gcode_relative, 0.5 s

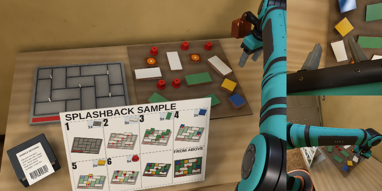R 644 -412 160, -1 0 -100, -20 98 0, 58. Base. Camera 111 231 884, 54 -24 -81, -32 -95 6

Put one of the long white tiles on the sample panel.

G91 G1 X57.5 Y10.0 Z-69.5 A0.1 B0.1 C2.3 S57.8
